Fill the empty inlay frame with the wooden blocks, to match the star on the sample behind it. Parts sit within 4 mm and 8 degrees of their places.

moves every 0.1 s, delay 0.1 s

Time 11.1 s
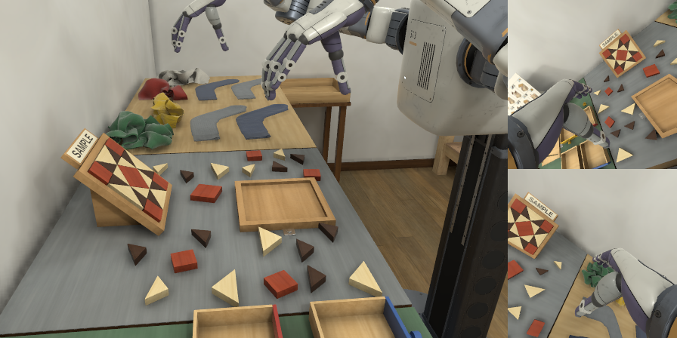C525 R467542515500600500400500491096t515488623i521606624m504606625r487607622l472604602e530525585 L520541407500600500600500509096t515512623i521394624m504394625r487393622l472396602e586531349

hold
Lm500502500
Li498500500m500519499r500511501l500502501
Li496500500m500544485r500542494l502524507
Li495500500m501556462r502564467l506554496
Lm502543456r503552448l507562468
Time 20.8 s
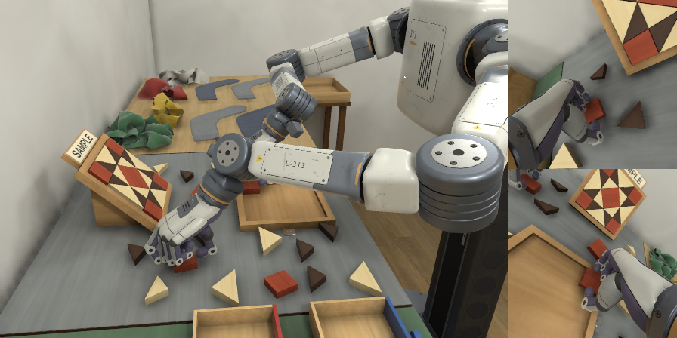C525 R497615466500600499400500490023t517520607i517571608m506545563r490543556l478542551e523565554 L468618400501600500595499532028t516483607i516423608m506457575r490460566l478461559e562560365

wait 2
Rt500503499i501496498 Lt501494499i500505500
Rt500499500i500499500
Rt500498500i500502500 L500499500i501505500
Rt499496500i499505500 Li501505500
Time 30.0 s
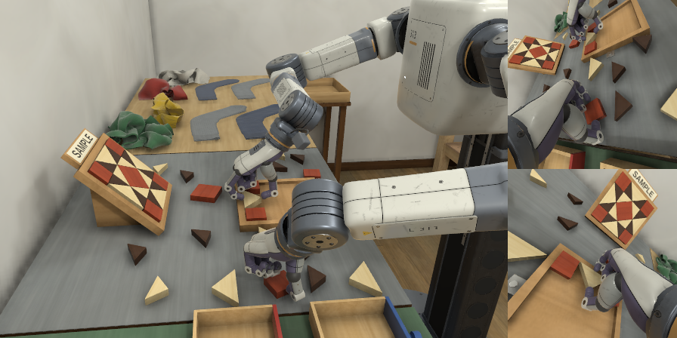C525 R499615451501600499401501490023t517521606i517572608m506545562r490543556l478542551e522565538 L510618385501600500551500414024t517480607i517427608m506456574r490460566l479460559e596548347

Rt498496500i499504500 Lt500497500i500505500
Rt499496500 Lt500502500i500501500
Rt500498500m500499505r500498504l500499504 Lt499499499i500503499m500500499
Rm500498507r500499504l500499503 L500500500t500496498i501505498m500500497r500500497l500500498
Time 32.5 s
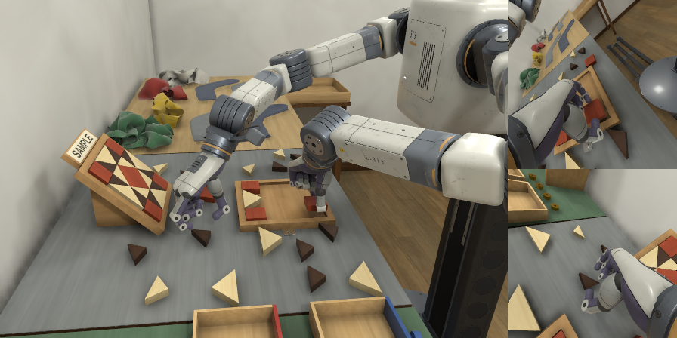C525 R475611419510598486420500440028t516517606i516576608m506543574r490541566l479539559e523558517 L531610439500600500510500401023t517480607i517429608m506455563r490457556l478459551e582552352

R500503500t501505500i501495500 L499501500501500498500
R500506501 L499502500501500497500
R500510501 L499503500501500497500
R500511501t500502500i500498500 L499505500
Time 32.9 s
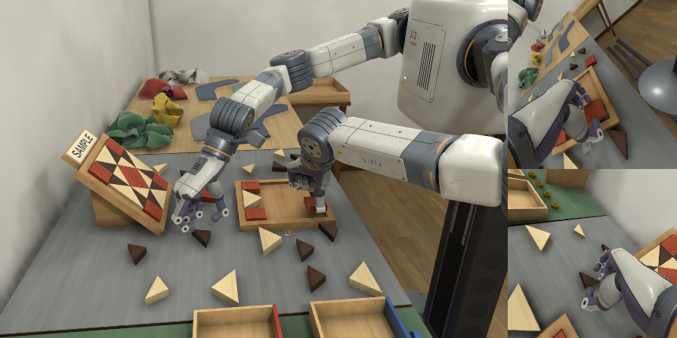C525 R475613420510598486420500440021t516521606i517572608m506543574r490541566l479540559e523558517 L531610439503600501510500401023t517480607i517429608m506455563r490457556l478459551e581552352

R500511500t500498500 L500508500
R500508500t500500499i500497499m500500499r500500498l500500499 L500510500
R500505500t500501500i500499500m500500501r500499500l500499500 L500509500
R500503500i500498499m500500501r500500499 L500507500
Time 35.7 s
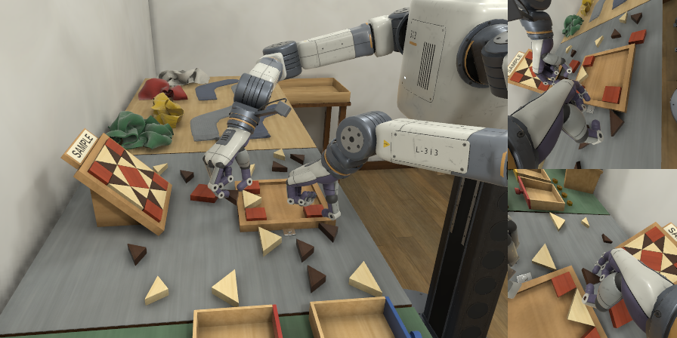C525 R492606446512598487430499429013t518527607i517566608m506544565r490540558l479541553e520557551 L527607422501600502582500443027t516482607i516424607m506456574r490460566l478461559e601545346

R526504539501492499500 L493501471499455500500
R519507528501494499500m500501499r499501499l500501499 L493503473499460500500
R511510516 L494506478499467500500
R504509506 L495510484499476500500
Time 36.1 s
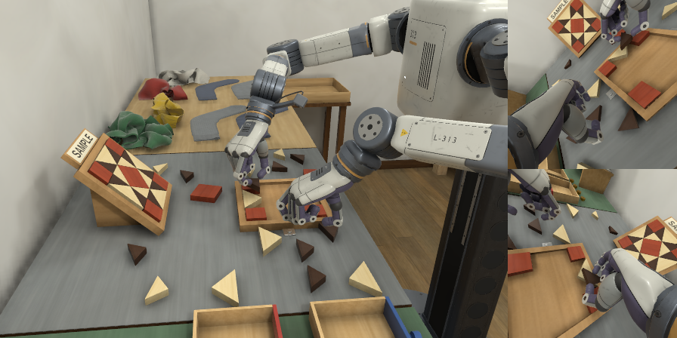C525 R500608458513599489436499423013t518527607i517566608m506544563r490542557l478542551e523559563 L525607412500600501600500492027t516482607i516424607m506456574r490460566l478461559e603545346

R501504502500499499500m500501499r500501499 L498512491499486500500e491505503
L499510496499494499500e494503501
Le496502501
R500500500
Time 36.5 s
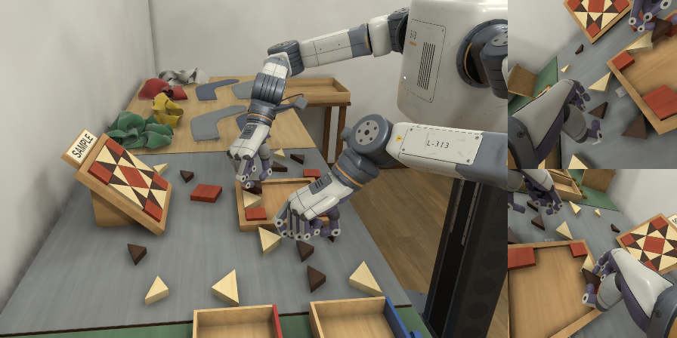C525 R501609458514598489436500423014t518527607i517566608m506545562r490542556l478542551e523560565 L524611408500600501600500510027t516482607i516424607m506456574r490460566l478461559e600547346

hold
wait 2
R501502500499499499500 L501504500t501494499i501505500
R502503499 L501507500
R502505500499499499500 L500510500
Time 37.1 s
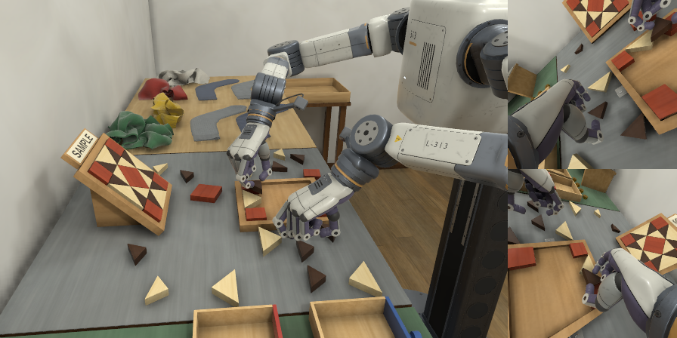C525 R501610458515598488437500422014t518527607i517566608m506545562r490542556l478542551e524560565 L524612408500600500600500510023t516480607i517426607m506456574r490460566l478461559e600548346

R501505500499499499500 L500511500t500499500m500500499
R500507500 L500511500m500500501
R500507500 L500508500t499502500i500502500m500500499
R500507500 L500505500t500499500i500501500m500500501
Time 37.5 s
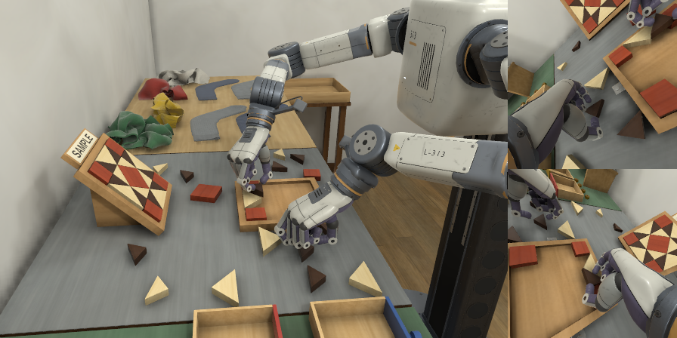C525 R501612458516598487438500422014t518527607i517566608m506545562r490542556l478542551e524561566 L524616408500600500600500510019t517477606i517429607m506456574r490460566l478461559e599549346

R498505500 L500503500i500502500m500500499
R497503501 Li500499500m500500501
R497502501
hold
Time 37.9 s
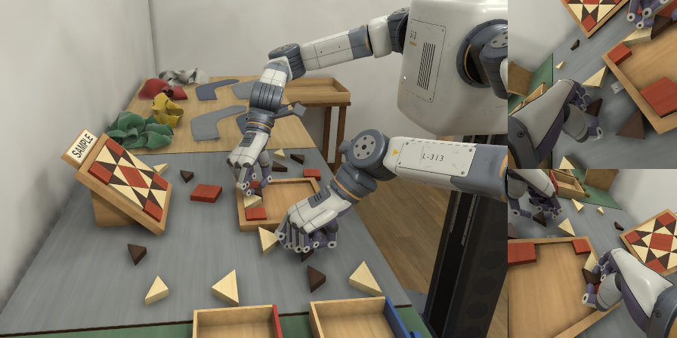C525 R501614458516598487438500422014t518527607i517566608m506545562r490542556l478542551e524562565 L524618408500600500600500510018t517476606i517430607m506456574r490460566l478461559e599550347

Lt500501500
hold
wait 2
Rt499503499i501496498 Lt501495500i500505500
Rt500499500i500499500 L500499500
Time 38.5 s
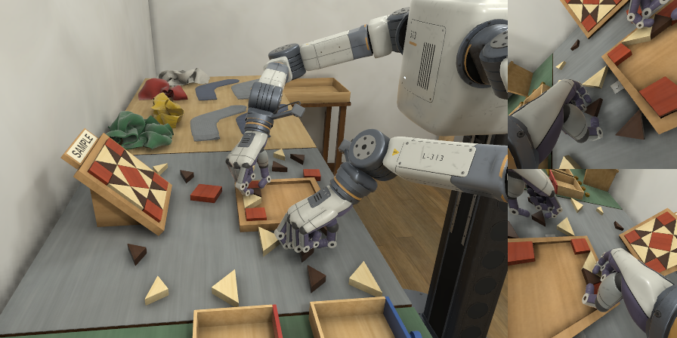C525 R501614459516598487438500422014t518527607i517566608m506545562r490542556l478542551e524562565 L524618408500600500600500510018t517476606i517430607m506456575r490460566l478461559e599550347

Rt500498500i500502500
R500498500t499495500i499505500 L500498499i500505500
R501491501t499491501i499512500m500499503r500499502l500499501 L500491500t499502500i500501500m500500499
R505482504501503500500t498492500i499511499m500499506r500497503l501498505 L499482503499502500500t500499499i501503499m500500498r500500499l501500499
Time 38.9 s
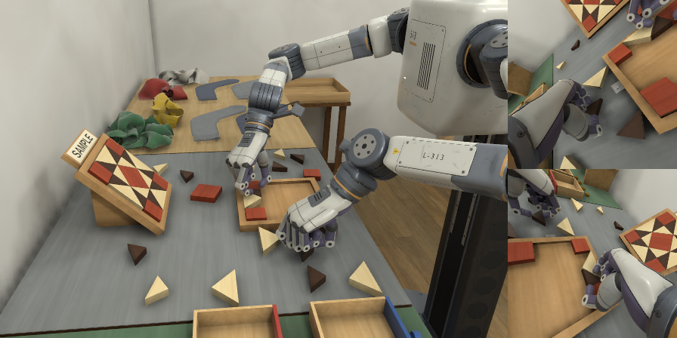C525 R501613459516598487438500422021t517522607i517571608m506545563r490542556l478542551e524562566 L524616408500600500600500510013t517474607i517434608m506457575r490460566l478461559e599549346

R519480515503514502500i499507499r500498506l500499503 L492475514499509500500t500496497i501505497m500500497r500500497l501500497
R535484527505525504500i500502499m500500506r500499504l501498506 L483474528500518500500t500493497i501507497m500500497
R546491536506533505500m500500506r500500503 L474482542500526500500t500494498m500500497r500500497e463504509
R549497540507537504500i500499500r500500502 L469493549500531500500m500500497r500500497l501499497
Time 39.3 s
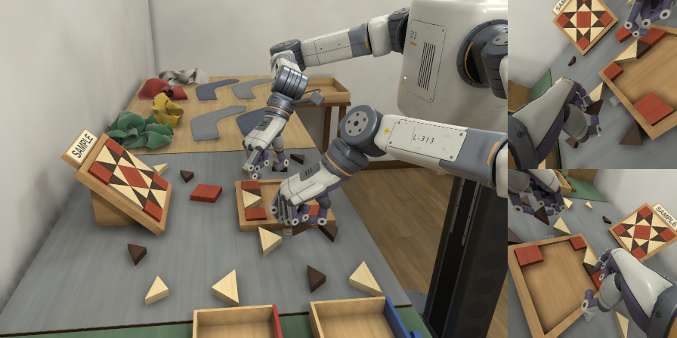C525 R510607466509599489421501439029t516517607i516578607m506544570r490540562l479540556e525560570 L519607416500600500600500492013t518473606i517434608m506456571r490460563l479461557e595549347

R549500539507537503500m500499503r500500502l500500502 L468499550500532500500m500500497
R546502535507534502500r500500502e495507478 L471501546500530500500m500500497r500500497
R539505529507529502500r500500502e490497473 L476503539501526500500m500500497r500499497l500500498
R529509523507522501500r500500502e489492474 L481505530501520501500
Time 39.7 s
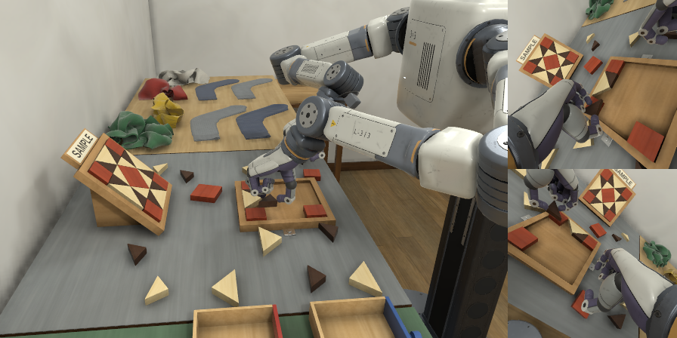C525 R531607484500600496400500490028t516517607i516577607m506543574r490540564l478539559e525564565 L506607438500600499584499446013t518473607i517434608m506456567r490460560l479460554e572553356

R517512514505513500500e492493484 L488507518501512501500m500500497r500499497l500500498
R507512506503505499500e496495492 L494508508500505500500
R502508502 L498506503500502500500
Lm500499498r499499499l500499499
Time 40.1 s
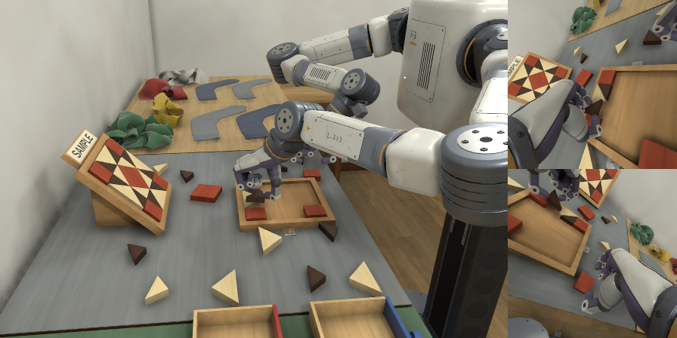C525 R536611488500600500400500502028t516517607i516577607m506543574r490540566l478539559e523562561 L502609443500600499577499437013t518473607i517434608m506456565r490459557l479460552e567554360

hold
R501500499500500500500
Lr500498499l500499499
R500500500
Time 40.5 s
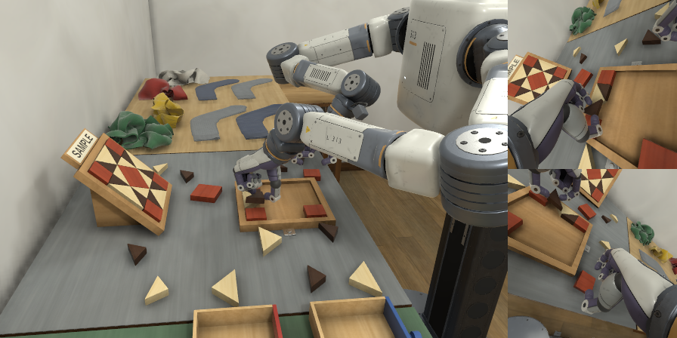C525 R536611487500600500400500502028t516517607i516577607m506543574r490540566l478539559e523562561 L502610443500600500577500436013t518473607i517434608m506455563r490457556l478458551e567555360

hold
hold
R500503500e499498499 L500500500502500498500
R500507500500501500500e498496497 L500501500505501496500
R500510500e498495497 L499501499507502494500
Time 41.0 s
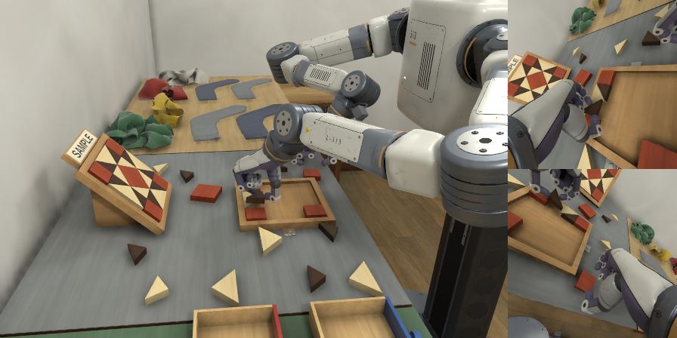C525 R536612488500600500400500502028t516517607i516577607m506543574r490540566l478539559e523561561 L502610444502600502577500436013t518473607i517434608m506455563r490457556l478458550e567555360

R499511500e499495496 L499501499508502493500
R499510500e498494497 L500501500507501493500
R500508501e498494497 L500502500505501495500
R500505500e498494497 L500503500503501497500
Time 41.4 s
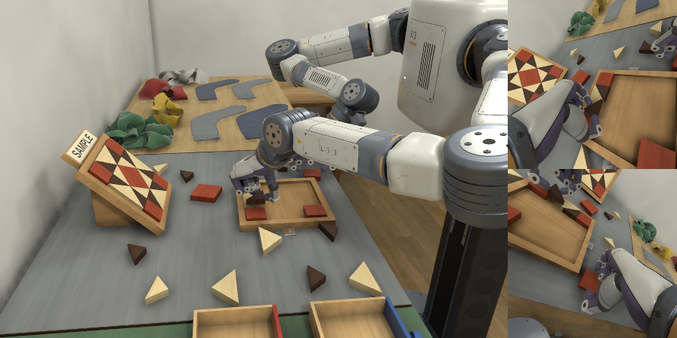C525 R536617488500600500400500503028t516517607i516577607m506543574r490540566l478539559e522559559 L502610444512599512575499434013t518473607i517434608m506455563r490457556l478458550e568555359

Re498493496 L500504500502500498500
R500501500 L500506500501500499500
L500507500
L500507500
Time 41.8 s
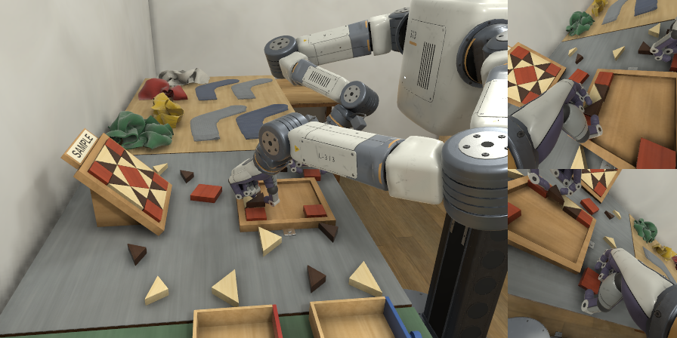C525 R536618488500600500400500503028t516517607i516577607m506543574r490540566l478539559e521557558 L502612444514598514575499434013t518473607i517434608m506455563r490457556l478458550e568556360

L499506500
L498504499
hold
L499500499
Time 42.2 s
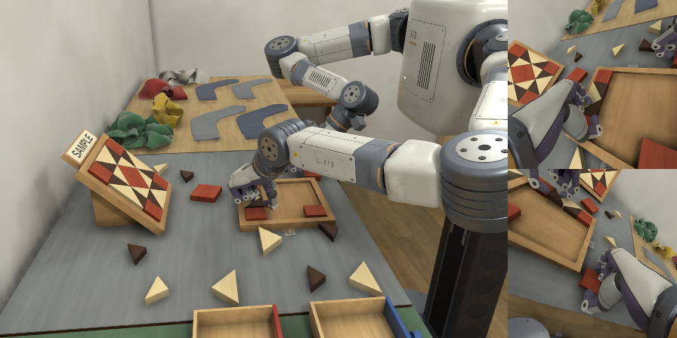C525 R536618488500600500400500503028t516517607i516577607m506543574r490540566l478539559e521557558 L502614444514598514575499434013t518473607i517434608m506455563r490457556l478458550e568557360

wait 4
Rt501505500i501495500 Lt499497499i500504499
Re498493496 Lt501500500i500501500
Rt501505500i501495500 Lt500502500i500498500
Ri500495500 Lt500505500i500495500
